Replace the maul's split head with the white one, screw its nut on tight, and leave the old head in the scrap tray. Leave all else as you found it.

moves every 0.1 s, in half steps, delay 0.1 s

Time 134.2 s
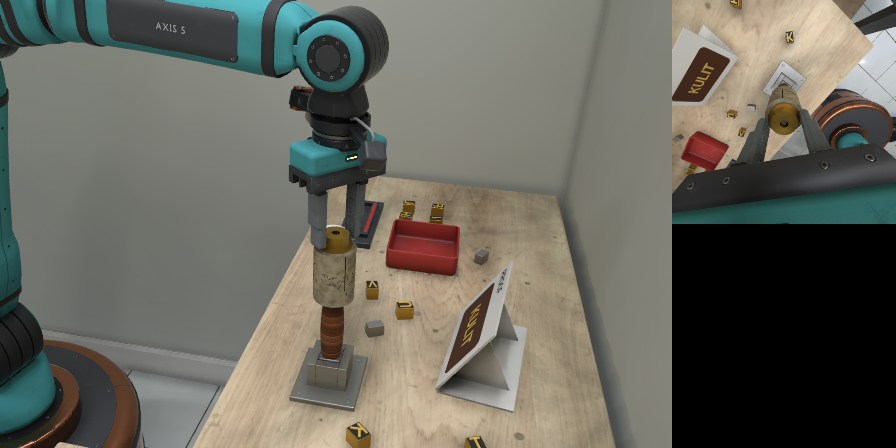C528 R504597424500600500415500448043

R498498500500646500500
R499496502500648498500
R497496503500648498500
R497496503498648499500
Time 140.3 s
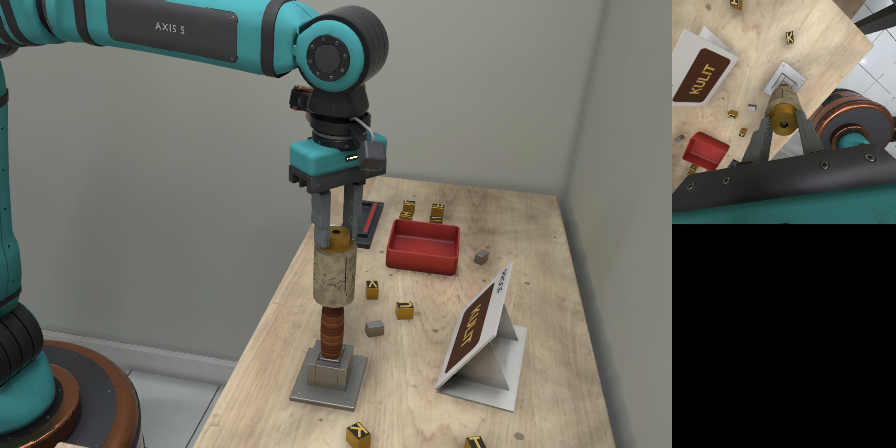C528 R504597424500600500425500434033

hold
hold
hold
hold
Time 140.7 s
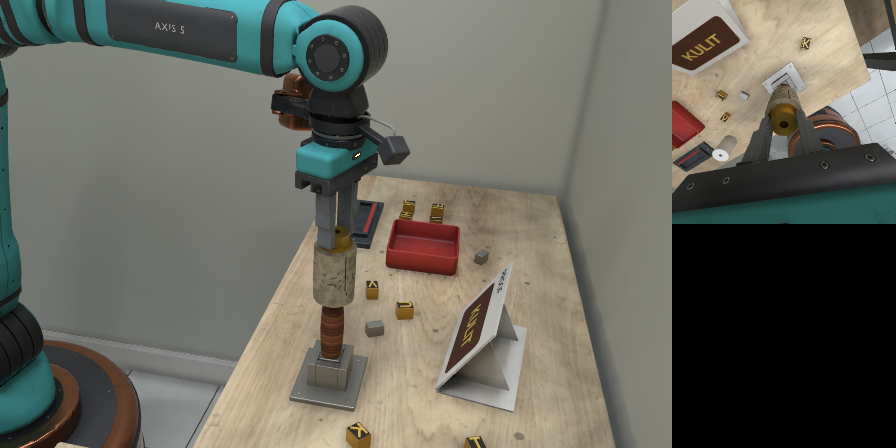C528 R504597424500600500445500416033

hold
R498496500500518500514
R498496500500540500509
R498496500500578500500
R499498502500612500500
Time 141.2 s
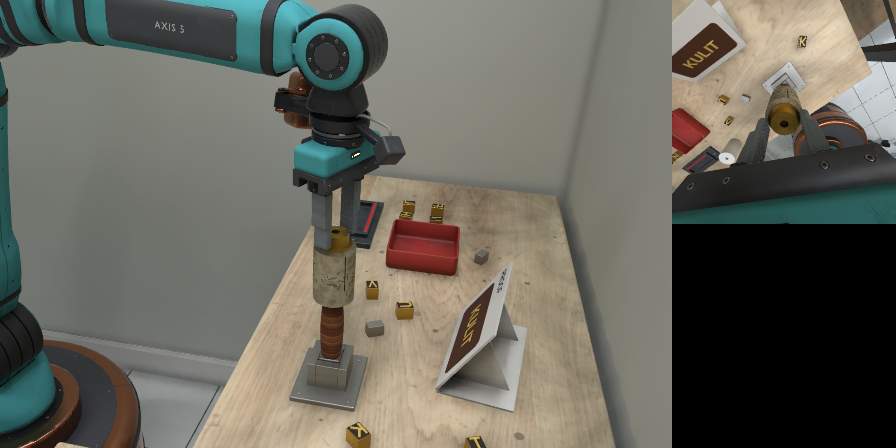C528 R504597424500600500435500424042

R499498502500634500500
R499498502500644500500
R498498500500646500500
R496496501500648500500
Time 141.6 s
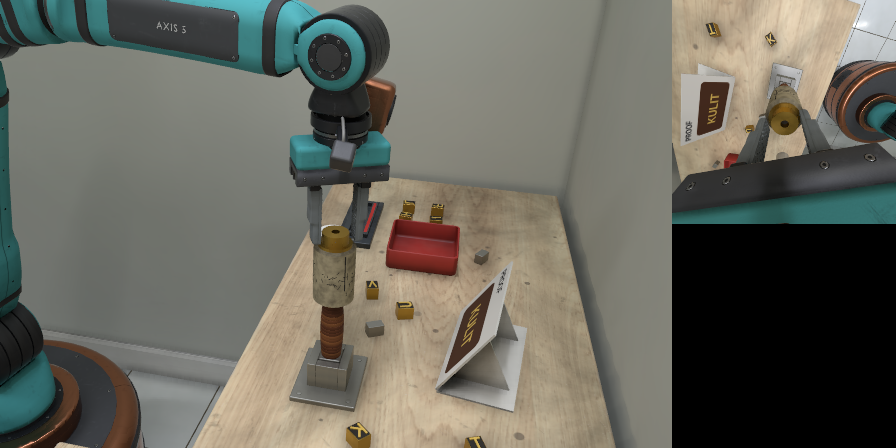C528 R504597424500600500401500486042

R496496501500648498500
R497496503500648498500
R499498502500648498500
R499498502500648500500
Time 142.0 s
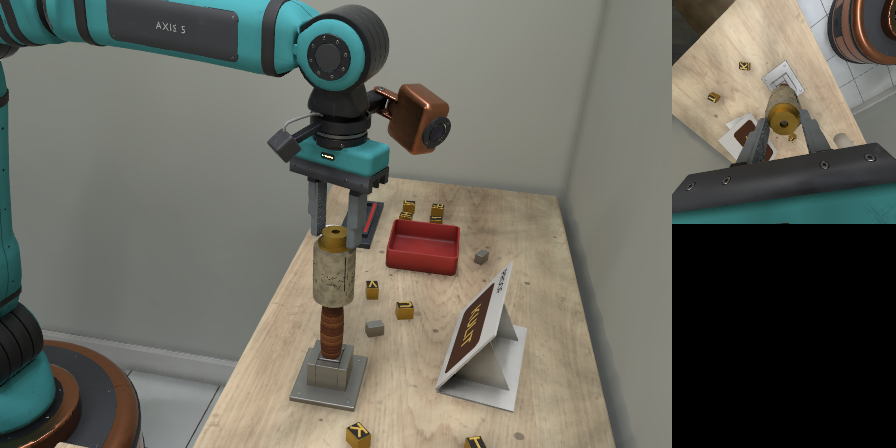C528 R504597424500600500423500564042

R498498500498648500500
R498496500498648500500
R497496503498648500500
R497496503498648500500
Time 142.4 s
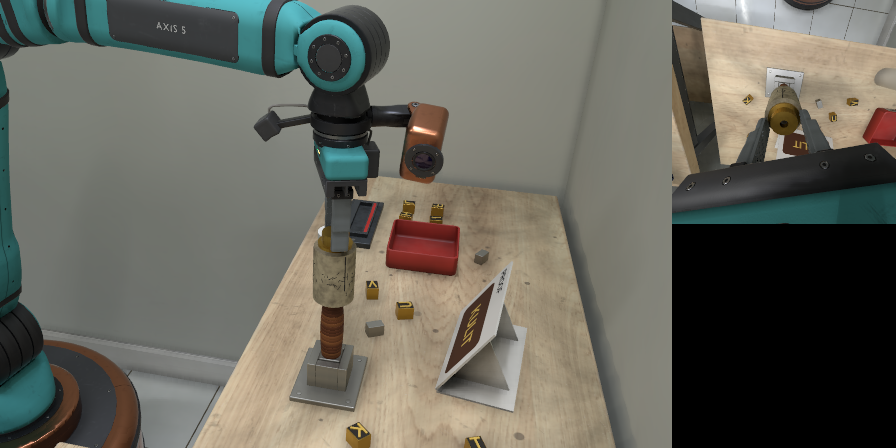C528 R504597423500600500496500600042

R497498503498646500500
R498498500498646500500
R498498500500646500500
R498498500500648500500
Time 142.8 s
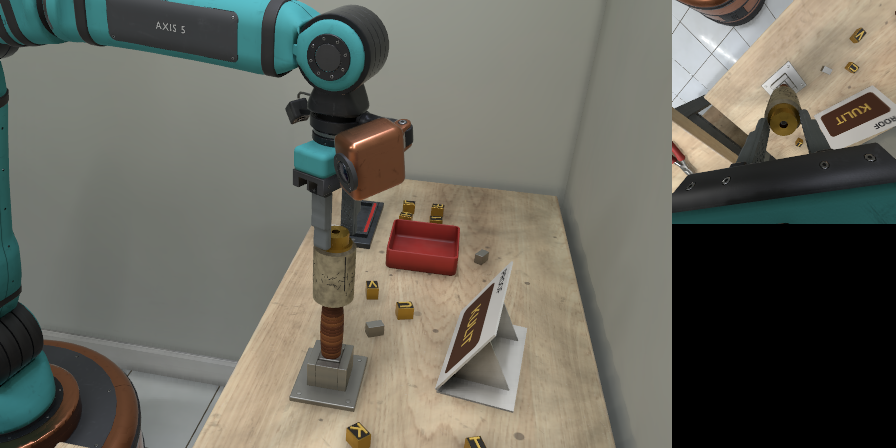C528 R504597424500600500571500571042

R499498502500648500500
R499498502498648500500
R499498502498648500500
R499496502500648500500
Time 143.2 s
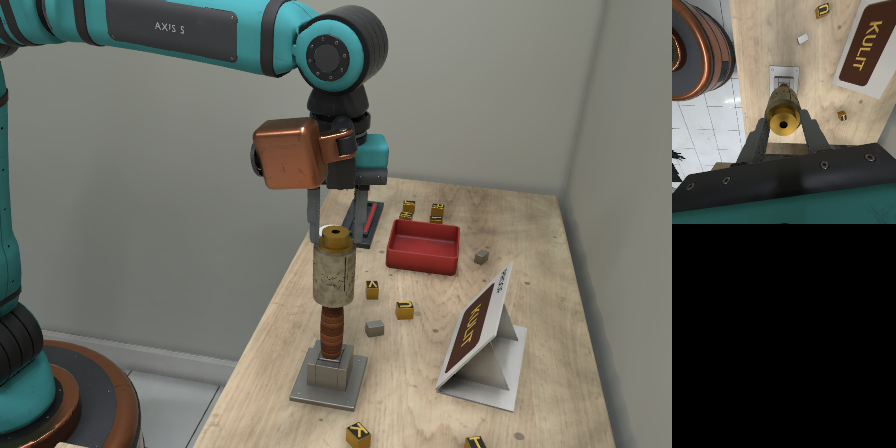C528 R504597424500600500600500495042

R498496500500648500500
R496496501500648500500
R496498501500648500500
R497498503502646500500
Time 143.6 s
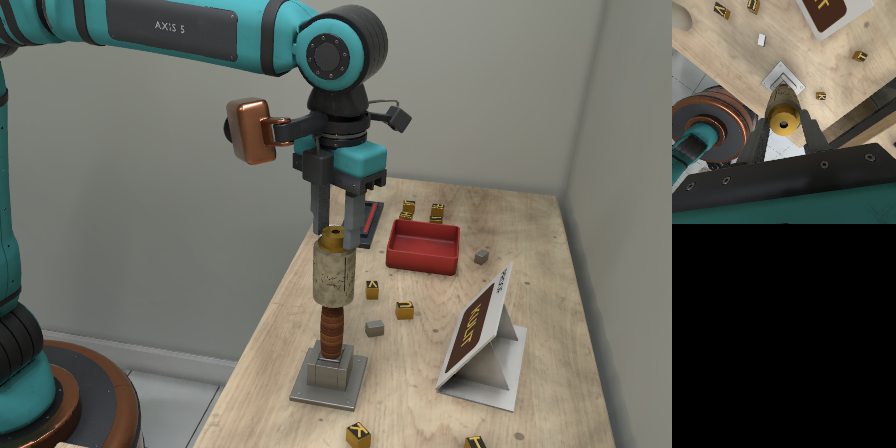C528 R504597424500600499564499423042

R499498502502636500500
R498498500502618500500
R498498500500580500500
hold
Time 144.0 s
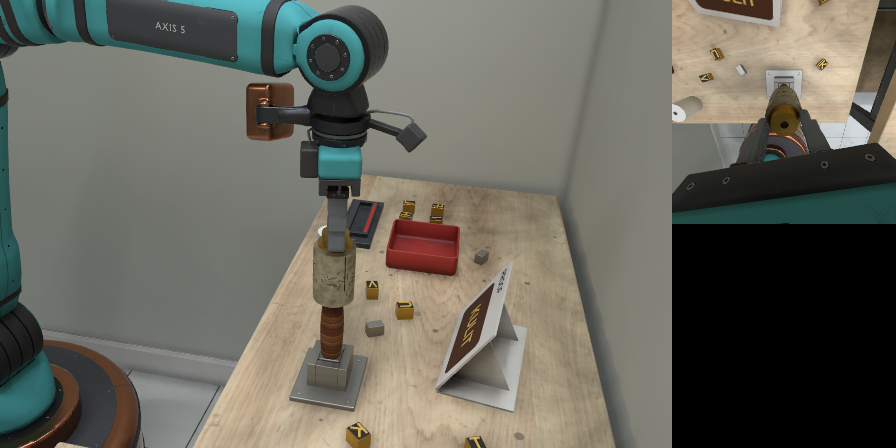C528 R504597424500600500495500400042

R499496502500516500500
hold
hold
hold
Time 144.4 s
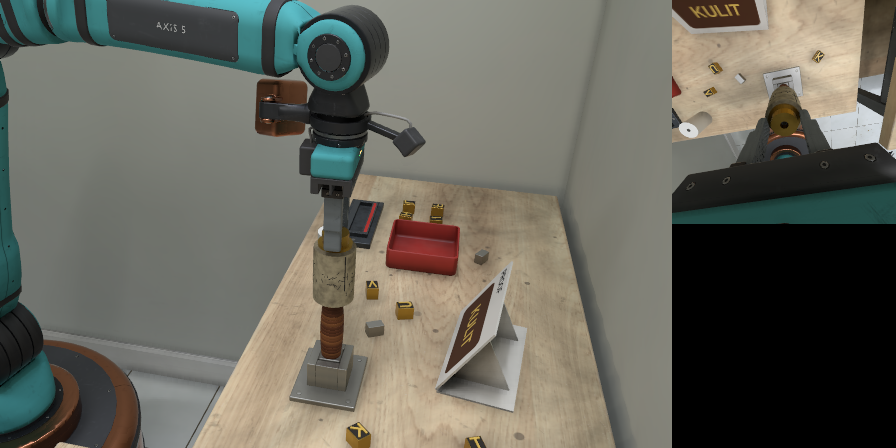C528 R504597424500600500482500402042

R496498501500480500460
R496498501500458500460
R496496501500420500460
R499496502500388500490
R499496502500366500490
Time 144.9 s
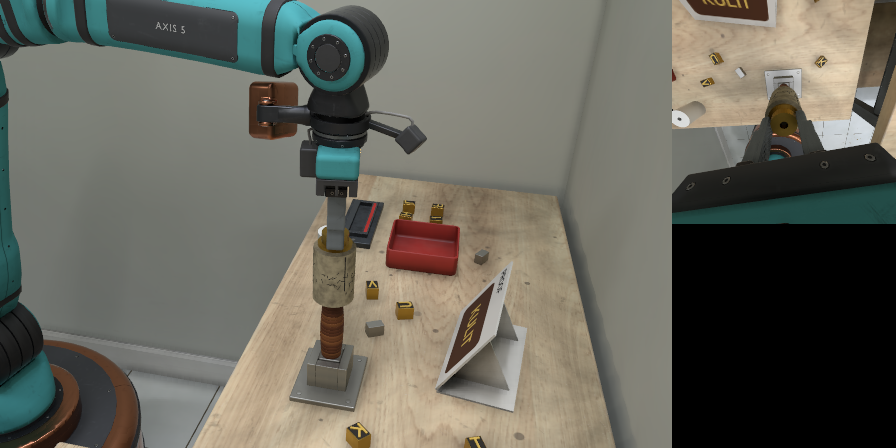C528 R504597424500600500502500400033

R499496502500356500490
R497496503500352500500
R497496503500352500500
R496496501500352500500
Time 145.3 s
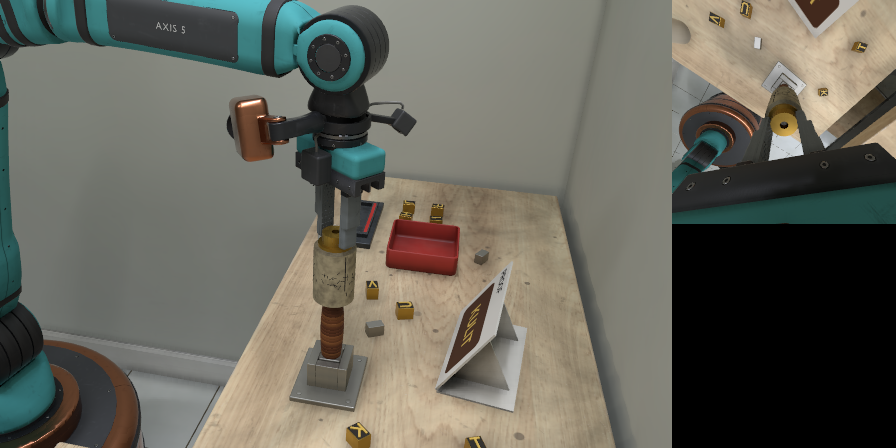C528 R504597424500600500571500430033

R496496501500352500500
R498496500500352500500
R499496502500352500500
R499496502500352500500
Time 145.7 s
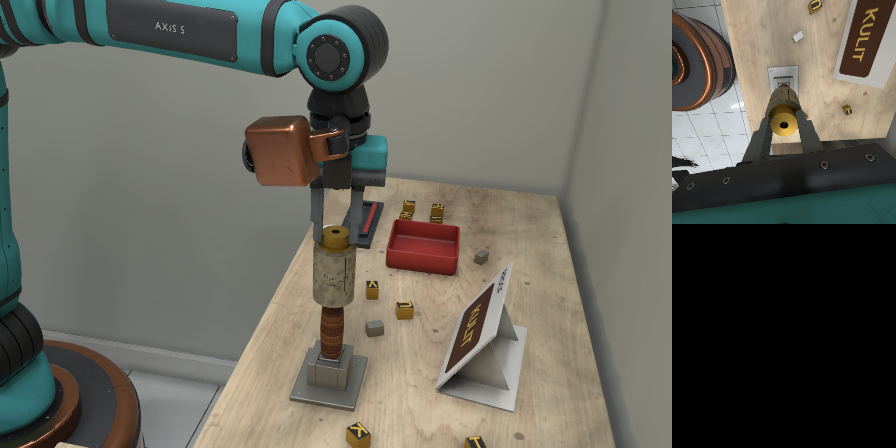C528 R504597424500600500600500505033

R499496502500352500500
R496496501500352498500
R496496501500352498500
R496496501500354498500
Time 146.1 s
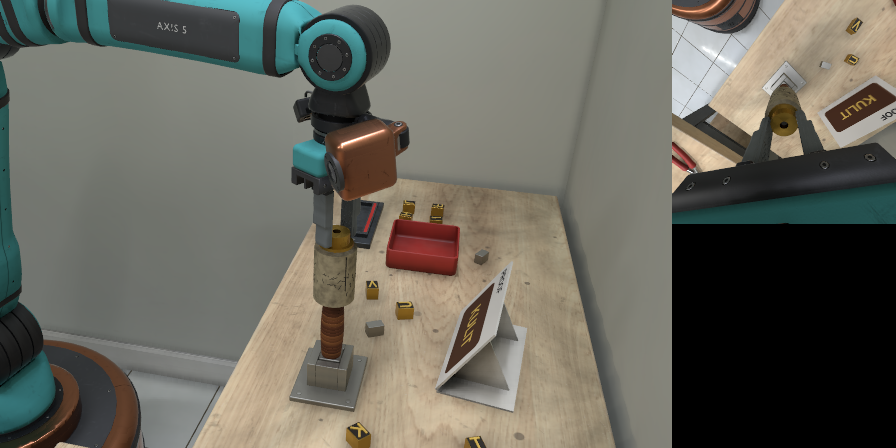C528 R504597424499600500563500577033

R499496502500354498500
R499496502500352500500
R499496502500352500500
R498496500502352500500
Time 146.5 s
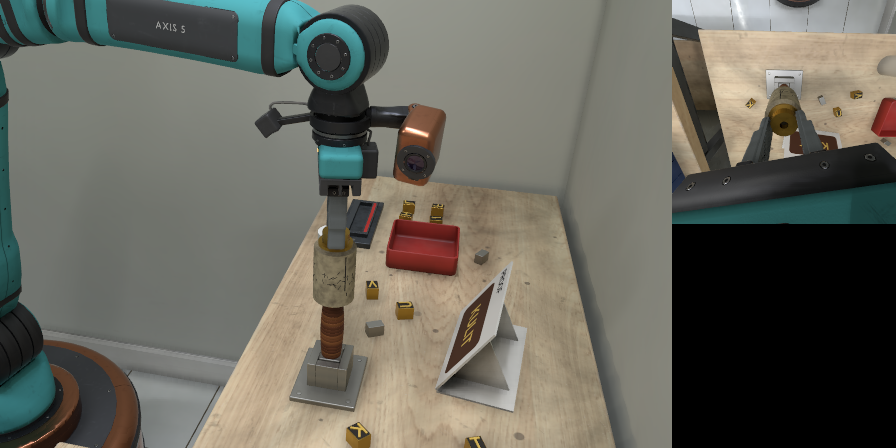C528 R504597424500600500486500599033

R498496500502352500500
R498496500502352500500
R499496502502352500500
R499496502500352500500
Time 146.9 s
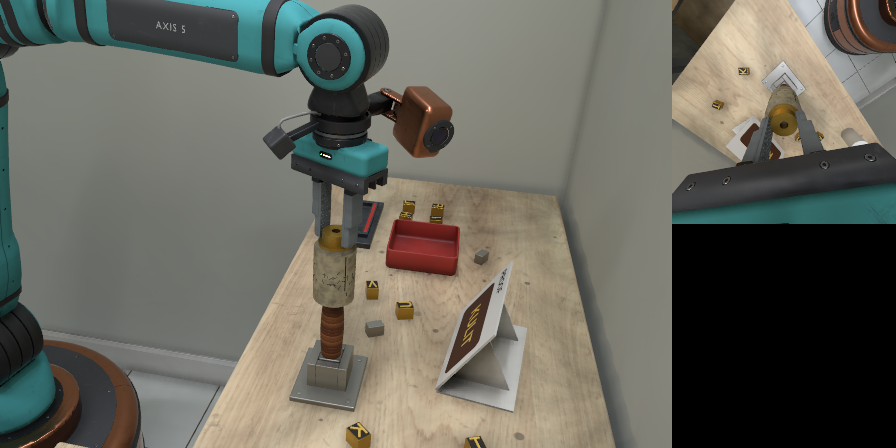C528 R504597423500600500417500556033

R499494502500352500500
R499494502500352500500
R499494502502354500500
R499494502500364500500
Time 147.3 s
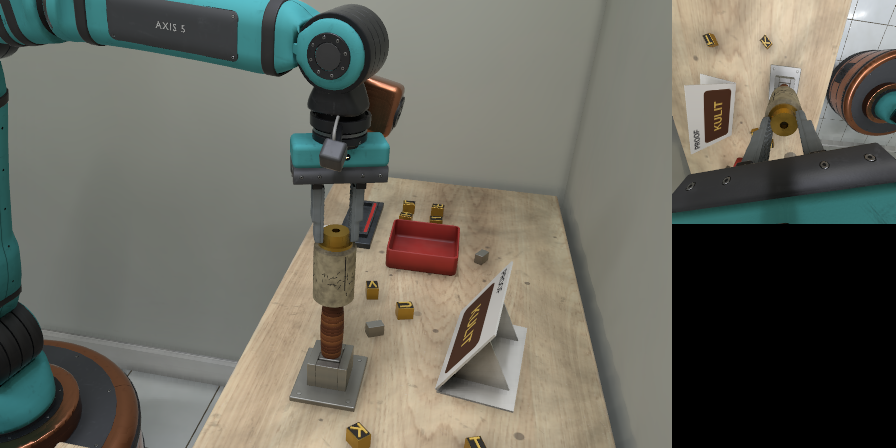C528 R504597424500600500403500477033

R497494503500382500500
R497494503500418500500
hold
hold
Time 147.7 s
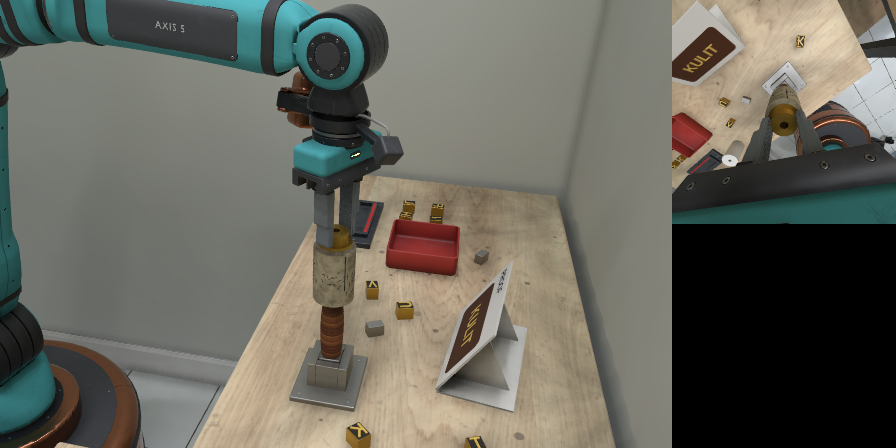C528 R504597424500600500440500420033

hold
hold
hold
R498496500500518500515
R498496500500542500509
